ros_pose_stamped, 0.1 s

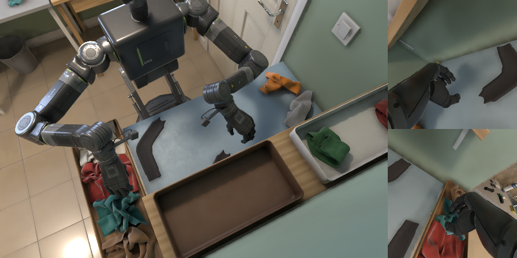R 480 -333 197, -1 0 -100, 98 -21 -1, 30, tips 15 24 124, 21 69 125, 4 70 125, -12 70 121, -28 72 109. L 539 102 173, 8 3 -100, -92 -39 -9, 36, tips 15 -21 124, 21 -72 125, 4 -72 125, -13 -73 122, -27 -75 109. Base. Camera 756 -200 1043, -35 18 -92, 52 85 -3
right_pose: {position: {x: 0.4800, y: -0.3332, z: 0.1971}, orientation: {x: -0.778, y: -0.628, z: 0.002, w: 0.003}}
right_gripper: {position: 0.0303}
right_thumb: {thumb_x: 0.0151, thumb_y: 0.0240, thumb_z: 0.1240}
right_index: {index_x: 0.0207, index_y: 0.0688, index_z: 0.1251}
right_middle: {middle_x: 0.0042, middle_y: 0.0696, middle_z: 0.1254}
right_ring: {ring_x: -0.0124, ring_y: 0.0702, ring_z: 0.1213}
right_little: {little_x: -0.0277, little_y: 0.0721, little_z: 0.1090}
left_pose: {position: {x: 0.5390, y: 0.1022, z: 0.1734}, orientation: {x: -0.834, y: 0.550, z: -0.025, w: 0.036}}
left_gripper: {position: 0.0360}
left_thumb: {thumb_x: 0.0145, thumb_y: -0.0211, thumb_z: 0.1243}
left_index: {index_x: 0.0210, index_y: -0.0722, index_z: 0.1254}
left_middle: {middle_x: 0.0039, middle_y: -0.0720, middle_z: 0.1250}
left_ring: {ring_x: -0.0127, ring_y: -0.0725, ring_z: 0.1221}
left_little: {little_x: -0.0273, little_y: -0.0746, little_z: 0.1092}
base: {forward: 0.0000, left: 0.0000, turn_left: 0.000}

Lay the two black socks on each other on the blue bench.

right_pose: {position: {x: 0.4806, y: -0.3329, z: 0.1756}, orientation: {x: -0.778, y: -0.628, z: 0.002, w: 0.003}}
right_gripper: {position: 0.0300}
right_thumb: {thumb_x: 0.0153, thumb_y: 0.0239, thumb_z: 0.1240}
right_index: {index_x: 0.0208, index_y: 0.0688, index_z: 0.1251}
right_middle: {middle_x: 0.0042, middle_y: 0.0695, middle_z: 0.1255}
right_little: {little_x: -0.0276, little_y: 0.0723, little_z: 0.1090}
left_pose: {position: {x: 0.5396, y: 0.1025, z: 0.1514}, orientation: {x: -0.834, y: 0.550, z: -0.024, w: 0.036}}
left_gripper: {position: 0.0362}
left_thumb: {thumb_x: 0.0147, thumb_y: -0.0209, thumb_z: 0.1243}
left_index: {index_x: 0.0210, index_y: -0.0723, index_z: 0.1253}
left_middle: {middle_x: 0.0039, middle_y: -0.0721, middle_z: 0.1250}
left_ring: {ring_x: -0.0127, ring_y: -0.0726, ring_z: 0.1221}
left_little: {little_x: -0.0273, little_y: -0.0747, little_z: 0.1092}
base: {forward: -0.0002, left: -0.0001, turn_left: 0.000}
